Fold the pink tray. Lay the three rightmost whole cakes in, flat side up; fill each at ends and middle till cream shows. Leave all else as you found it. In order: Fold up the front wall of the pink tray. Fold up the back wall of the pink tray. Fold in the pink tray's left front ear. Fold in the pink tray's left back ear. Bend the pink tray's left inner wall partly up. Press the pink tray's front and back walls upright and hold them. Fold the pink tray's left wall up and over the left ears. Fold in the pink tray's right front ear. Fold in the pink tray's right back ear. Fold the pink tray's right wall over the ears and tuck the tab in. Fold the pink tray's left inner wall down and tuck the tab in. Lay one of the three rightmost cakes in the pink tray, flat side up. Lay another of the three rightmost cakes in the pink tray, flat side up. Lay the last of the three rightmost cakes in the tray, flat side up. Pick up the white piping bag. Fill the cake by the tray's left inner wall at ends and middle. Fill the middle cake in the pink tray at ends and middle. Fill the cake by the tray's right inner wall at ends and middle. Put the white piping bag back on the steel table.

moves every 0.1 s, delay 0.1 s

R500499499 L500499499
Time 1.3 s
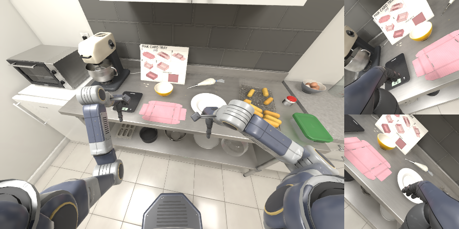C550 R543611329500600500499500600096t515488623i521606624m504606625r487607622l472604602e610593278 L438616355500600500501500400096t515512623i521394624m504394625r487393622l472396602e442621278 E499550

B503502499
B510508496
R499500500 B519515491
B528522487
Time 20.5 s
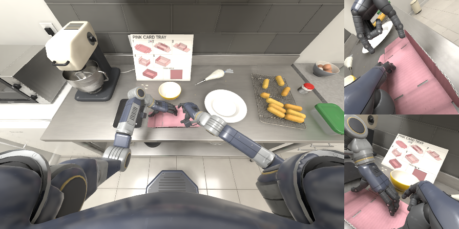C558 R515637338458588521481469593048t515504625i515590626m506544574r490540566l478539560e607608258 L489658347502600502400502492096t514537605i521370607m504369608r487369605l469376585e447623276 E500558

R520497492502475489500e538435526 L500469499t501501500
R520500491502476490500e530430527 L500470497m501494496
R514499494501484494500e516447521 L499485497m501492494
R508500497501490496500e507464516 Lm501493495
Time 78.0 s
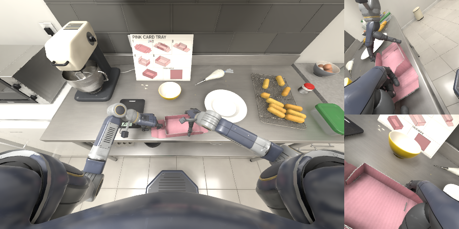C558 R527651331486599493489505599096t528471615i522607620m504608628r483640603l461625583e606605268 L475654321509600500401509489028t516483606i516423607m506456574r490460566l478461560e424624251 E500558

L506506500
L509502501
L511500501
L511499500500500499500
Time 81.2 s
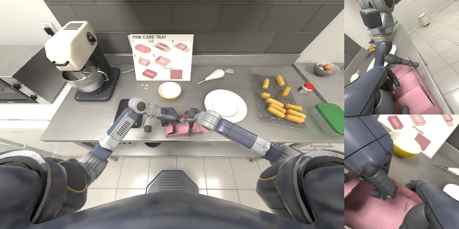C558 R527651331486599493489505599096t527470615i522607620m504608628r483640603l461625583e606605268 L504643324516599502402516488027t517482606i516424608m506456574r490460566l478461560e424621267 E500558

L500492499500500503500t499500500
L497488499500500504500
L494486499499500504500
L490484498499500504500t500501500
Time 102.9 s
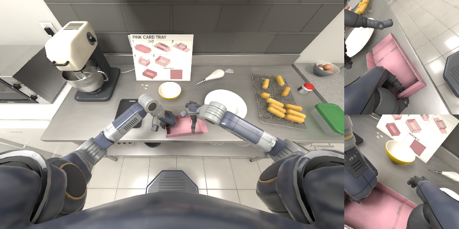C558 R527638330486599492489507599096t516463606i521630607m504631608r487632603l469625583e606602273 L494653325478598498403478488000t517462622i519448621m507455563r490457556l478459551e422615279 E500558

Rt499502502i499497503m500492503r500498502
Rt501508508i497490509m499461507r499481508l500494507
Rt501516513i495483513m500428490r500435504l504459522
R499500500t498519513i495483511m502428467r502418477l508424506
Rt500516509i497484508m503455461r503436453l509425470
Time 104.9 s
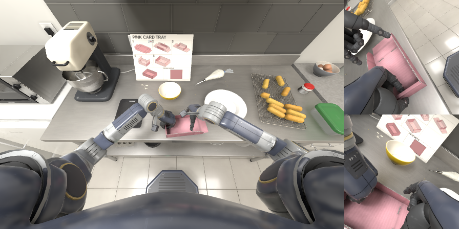C558 R527638330486599492489507599071t516488623i515606624m506543575r490540566l478539560e606602273 L494653325478598498403478488000t517462622i519448621m507455563r490457556l478459551e422615279 E500558

R511501494t499515501e510496490
R514501492502500499500t500510501i500491501e512495485
R514501491502500499500t500506500i500495500e511496483
R515501491502500498500i500498500
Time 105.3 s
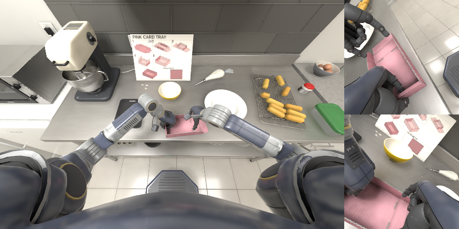C558 R531638328488599494489505599053t515501624i515595625m506543575r490540566l478539560e609601269 L494653325478598498403478488000t517462622i519448621m507455563r490457556l478459551e422615279 E500558

R514501491502500498500t500510500i500492501m500500498r500500499l501500499
R514501491502500499500t500501500i500498500m500500499
R515502491502499499500t500507500i500493500m500500499
R513504492502499499500t500496500i500502499m500500501
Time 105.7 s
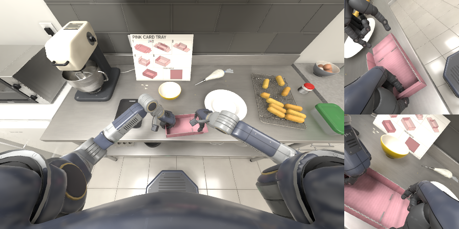C558 R538639324490599497490502599044t515507624i515589626m506543574r490540566l479539560e614599260 L494653325478598498403478488000t517462622i519448621m507455563r490457556l478459551e422615279 E500558

R510507493501500499500t500497500
R506511496
R502514499
R500518500
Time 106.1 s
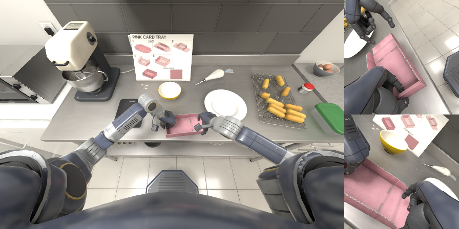C558 R542643322491600499489500599048t515504624i515590625m506543574r490540566l479539559e616597253 L494653325478598498403478488000t517462622i519448621m507455563r490457556l478459551e422615279 E500558

R499520500
R498515504
R498508509501500500500
R498503513
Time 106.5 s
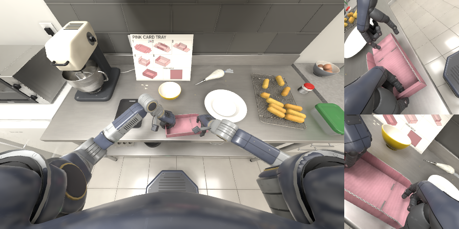C558 R542650323491600499489500599048t515504624i515590625m506543574r490540566l479539559e615599252 L494653325478598498403478488000t517462622i519448621m507455563r490457556l478459551e422615279 E500558

R496500515
R492499514
R487500513e491505519
R482500509
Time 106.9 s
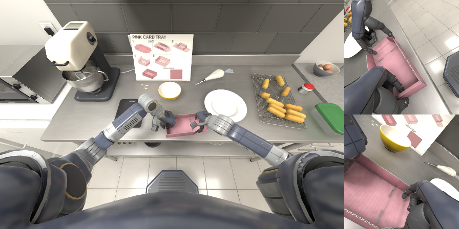C558 R540651330491600499489500599049t515503624i515590625m506543574r490540566l479539559e612601257 L494653325478598498403478488000t517462622i519448621m507455563r490457556l478459551e422615279 E500558

R480500505
R478501501
R479499498
R490486498i500502500
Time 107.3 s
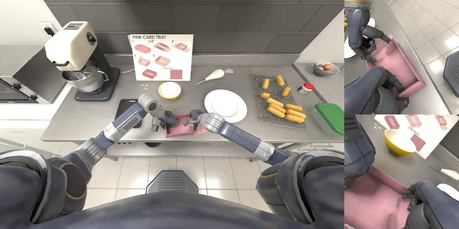C558 R531651331491600499489500599047t513503624i515588625m506543574r490540566l479539559e607605264 L494653325478598498403478488000t517462622i519448621m507455563r490457556l478459551e422615279 E500558

R505474502t503500500
R518475511i500503500
R523482517t501500500i500501500
R515490513t499500500
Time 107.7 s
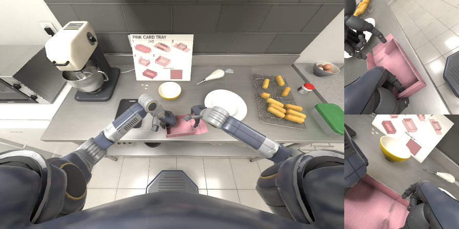C558 R535642334491600499489500599048t516504624i515591625m506543574r490540566l479539559e608603266 L494653325478598498403478488000t517462622i519448621m507455563r490457556l478459551e422615279 E500558

R505497505i500499500
hold
hold
hold
hold
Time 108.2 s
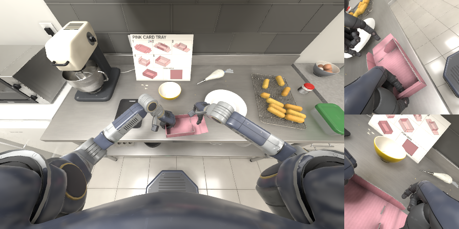C558 R538640337491600499489500599048t515504624i515590625m506543574r490540566l479539559e610601267 L494653325478598498403478488000t517462622i519448621m507455563r490457556l478459551e422615279 E500558

R499500499
R499500498
hold
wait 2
R506509506e503497500
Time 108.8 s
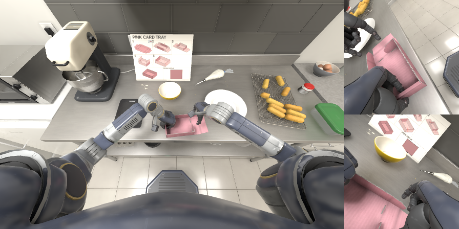C558 R537640336491600499489500599048t515504624i515590625m506543574r490540566l479539559e610601266 L494653325478598498403478488000t517462622i519448621m507455563r490457556l478459551e422615279 E500558

R511518512
R508521508
R503519501
R500513494
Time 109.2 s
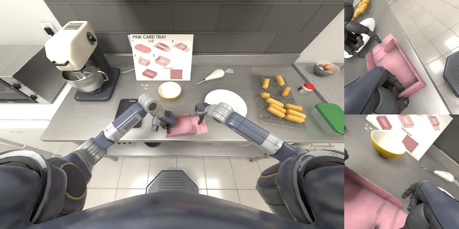C558 R541647339491600499489500599048t515504624i515590625m506543574r490540566l479539559e610601265 L494653325478598498403478488000t517462622i519448621m507455563r490457556l478459551e422615279 E500558

R500507490
R500503487
R500501486
R496500485
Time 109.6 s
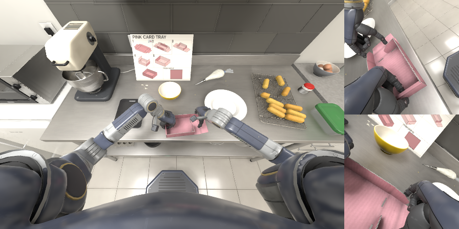C558 R541651336491600499489500599048t515504624i515590625m506543574r490540566l479539559e610603260 L494653325478598498403478488000t517462622i519448621m507455563r490457556l478459551e422615279 E500558

R492500486
R487500490
R483500494
R480501496
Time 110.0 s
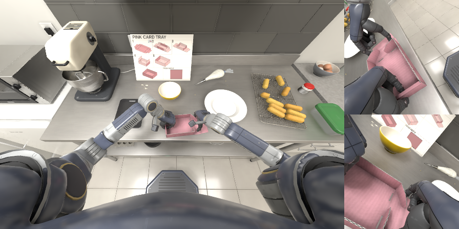C558 R539651331491600500489499599048t515504624i515591625m506543574r490540566l479539559e609605258 L494653325478598498403478488000t517462622i519448621m507455563r490457556l478459551e422615279 E500558

R479501498e488508512
R479501498
R480501498t505500500
R484500499t505498500i501501500
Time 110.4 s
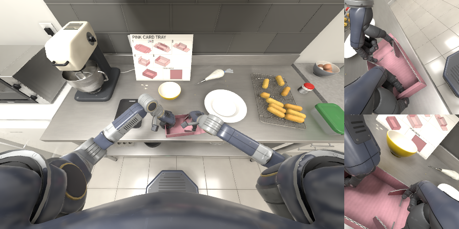C558 R530651329491600499489500599046t512505624i514590625m506543574r490540566l479539559e604608262 L494653325478598498403478488000t517463622i519448621m507455563r490457556l478459551e422615279 E500558

R488500500t504497500
R494500500t504496500
R498500499t503495500
R499500497
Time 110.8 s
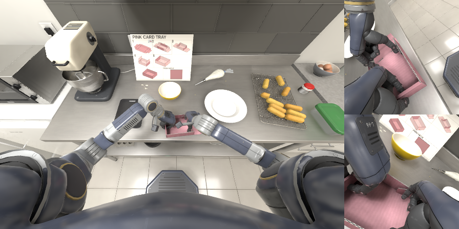C558 R525651329491600499489500599045t515506624i515588625m506543574r490540566l479539559e601611264 L494653325478598498403478488000t517462622i519448621m507455563r490457556l478459551e422615279 E500558

R499499495t502495500i501503500
Rt501494499i500504500
R500498498
R502489500t500493499
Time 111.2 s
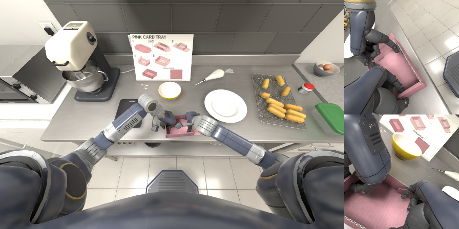C558 R525651328491600499489500599045t516506625i515589626m506543574r490540566l479539559e601611264 L494653325478598497403478488000t517463622i519448621m507455563r490457556l478459551e422615279 E500558

R506479502t500492499 L498509499
R514474502t499494499i500503499
R520475501t499499500i500501500
R514485501t499503500i500499500
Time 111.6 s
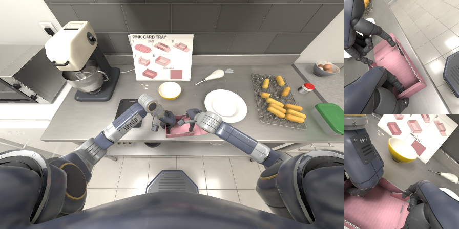C558 R528643329491600499489500599053t516499624i515592625m506543574r490540566l479539559e603609265 L494653325478598497403478488000t517463622i519448621m507455563r490457556l478459551e422615279 E500558

R505495500i500498500
Rt500503500
hold
hold
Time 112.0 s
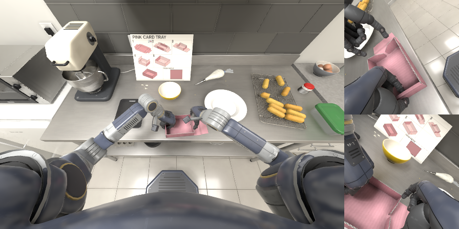C558 R532639329491600499489500599049t515502624i515590625m506543574r490540566l479539559e606607264 L494653325478598497403478488000t517463622i519448621m507455563r490457556l478459551e422615279 E500558

R499500500
hold
hold
R503501500500492500500t500503498i500495493
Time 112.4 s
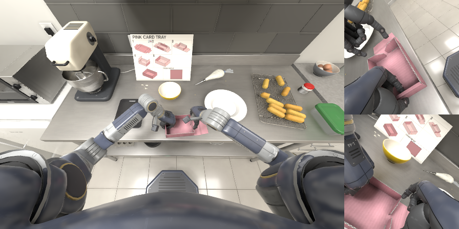C558 R532639329491600499489500599049t516503624i515590625m506543574r490540566l479539559e605607264 L494653325478598497403478488000t517463622i519448621m507455563r490457556l478459551e422615279 E500558

R507501500501483500500t501509491i501488482e522478495
R512502500502471500500t500512483i501489483
R516503499503462500500t500509485i500498492
R517503500503463500500t499503492i500499498
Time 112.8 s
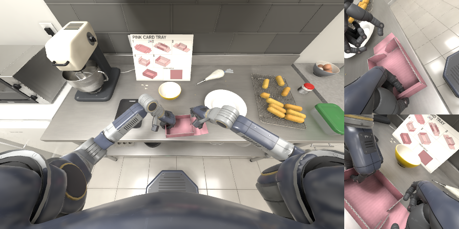C558 R535640329492600498464498593033t517512615i516578610m506543574r490540566l479539559e614598262 L494653325478598497403478488000t517463622i519448621m507455563r490457556l478459551e422615279 E500558

R514502501502468500500t499499501
R512501501502470500500t500506500i501491497m500500498r500500499l500500499
R512501501503470500500t500503499i500499500m500500499r501500500l500500501
R512501501503471500500t501509496i501494498m500500498r500500498l500500499e499503501
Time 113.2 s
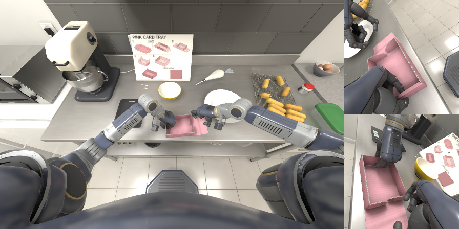C558 R541641329493600498422496563028t516516609i516575607m506543574r490540565l479539559e624576266 L494653325478598497403478488000t517463622i519448621m507455563r490457556l478459551e422615279 E500558

R512502500502470501500t500498499i499503501m500500501r500500501l500500501e493522499
R514505499502464500500e489523507
R515509499503459500500e488513519
R510516500502470500500i500502500e490509518
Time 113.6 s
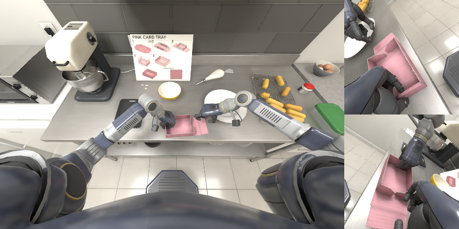C558 R549643330494600499401494511026t516518607i516575608m506543574r490540566l478539560e622581267 L494653325478598498403478488000t517463622i519448621m507455563r490457556l478459551e422615279 E500558

R504522500501486500500e492510509
R501517499e495507503
hold
hold
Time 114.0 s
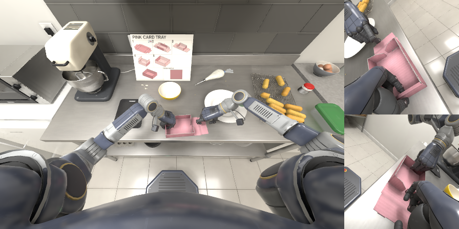C558 R551650329494600499401494491028t516517607i516577608m506543574r490540566l478539560e618585272 L494653325478598497403478488000t517463622i519448621m507455563r490457556l478459551e422615279 E500558

hold
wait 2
R499499501
hold
hold
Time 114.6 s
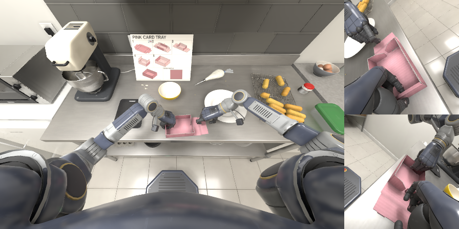C558 R551650330494600499401494491028t516517607i516577608m506543574r490540566l478539560e618585272 L494653325478598497403478488000t517463622i519448621m507455563r490457556l478459551e422615279 E500558

hold
R500506498
R500513497500501500500
R499516498
R499515499
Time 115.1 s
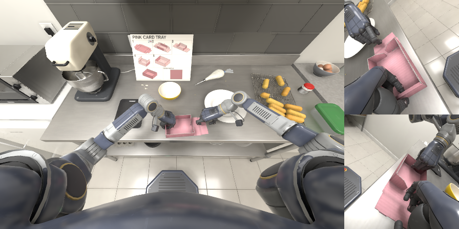C558 R551653329494600499401494492028t516517607i516577608m506543574r490540566l478539560e618586271 L494653325478598497403478488000t517463622i519448621m507455563r490457556l478459551e422615279 E500558

R498511499
R498507499
R496504500
R494502500
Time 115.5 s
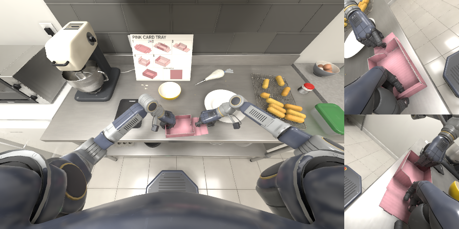C558 R551658329494600499401494492028t516517607i516577608m506543574r490540566l478539560e616589271 L494653325478598497403478488000t517463622i519448621m507455563r490457556l478459551e422615279 E500558

R493502499e499500503
R492502499e499500503
R492502499500500502500e499502501
R493501499500500503500t500501499e498505499
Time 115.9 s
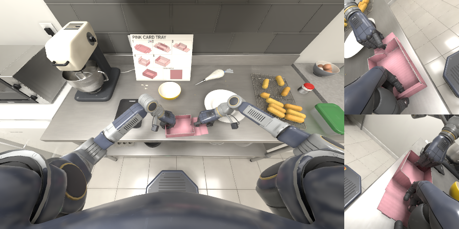C558 R549658329494600500400494492028t516517607i516577608m506543574r490540566l478539560e616589273 L494653325478598498403478488000t517463622i519448621m507455563r490457556l478459551e422615279 E500558

Re498505498
Lt503470485i502516491
L498509499500501500500
Rt500502499
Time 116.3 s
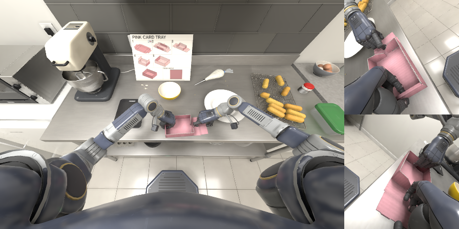C558 R548658329493600500401493493029t516516607i516577608m506543574r490540566l478539560e616589272 L494653325478597497403478488000t517463623i518449620m507455563r490457556l478459551e422615279 E500558

Rt500503499 L498508499
R495501498499500502500
R495498498499500506500t499503499
R495494498499500510500
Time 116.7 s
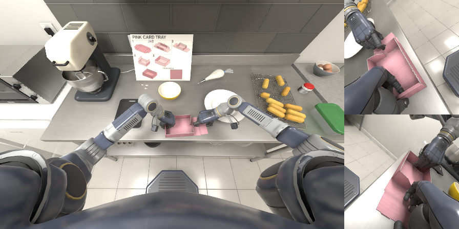C558 R548658329492600500401492493028t516516607i516577608m506543574r490540566l478539560e616589272 L494653325478597498403478489000t516463623i517449620m507455563r490457556l478459551e422615279 E500558

R495491498499500511500
R495488499500499509500
R493487499500499507500t500504498
R492487498499500505500e501499500
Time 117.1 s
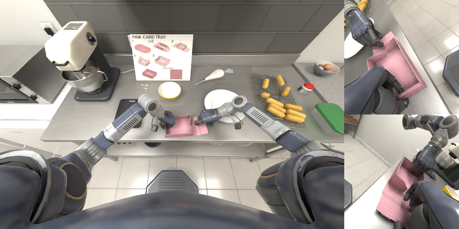C558 R547654329479598499403479493029t516516607i516577608m506543574r490540566l478539560e615593268 L494653325478597498403477489000t516463623i517449620m507455563r490457556l478459551e421615279 E500558

R490488498499500504500t499504498e501498501 L499508499
R490490499499499503500e499499502
R489491499500499503500e499500502
R489493498500500503500
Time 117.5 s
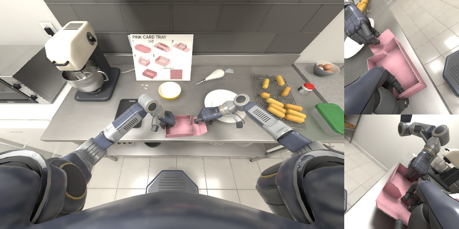C558 R545650329474596498404474493026t516519606i516577608m506543574r490540566l478539560e616592268 L494653325478597498403478489000t516463623i517449620m507455563r490457556l478459551e422615279 E500558

R488494498499500504500t499500500
R487495499499500505500t500499500
R488497499500500506500
R489498499500500506500t501498500
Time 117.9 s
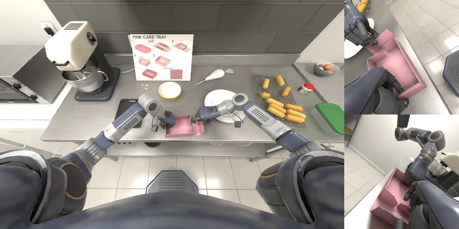C558 R540646328468595497406468493025t515520606i516577608m506543574r490540566l478539560e615594268 L494654325478597498403478489000t516463623i517449620m507455563r490457556l478459551e422615279 E500558

R493499499
R497499499
R506495500t500499500
R516492501500500498500t500499500
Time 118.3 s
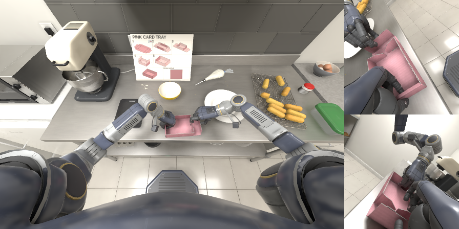C558 R537646328463593497407463493027t516518606i516577608m506543574r490540566l478539560e613596268 L494654325478597498403478489000t516463623i517449620m507455563r490457556l478459551e422615279 E500558

R521500502500500495500t500499500e508489499
R521511502501500492500e507489501
R518519501501500488500
R514520501501500486500
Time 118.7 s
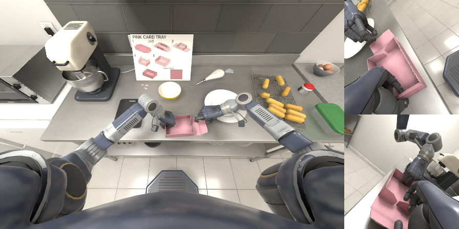C558 R546646329469595498405469493027t516517606i516577608m506543574r490540566l478539560e616592267 L494653325478598498403478489000t516463623i517449620m507455563r490457556l478459551e422615279 E500558

R507513501501500491500
hold
R499500499500500499500
hold
